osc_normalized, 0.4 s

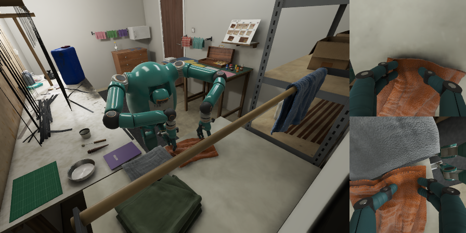R 397 -90 855, 1 -1 -100, -98 21 -1, 40, tips 0 -30 145, 12 28 147, -12 28 146. L 462 120 855, 0 1 -100, 100 -2 0, 40, tips 0 30 146, 12 -28 147, -12 -28 147. Base. Camera 1040 -444 1554, -72 43 -54, 54 84 -5

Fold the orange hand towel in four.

[-0.001, -0.001, -0.022, 0.000, 0.000, 0.000, 0.45, 0.000, -0.004, 0.007, 0.000, 0.004, 0.007, 0.000, 0.006, 0.007, 0.000, 0.000, -0.022, 0.000, 0.000, 0.000, 0.45, 0.000, 0.004, 0.007, 0.000, -0.006, 0.004, 0.000, -0.006, 0.004, 0.000, 0.000, 0.000]
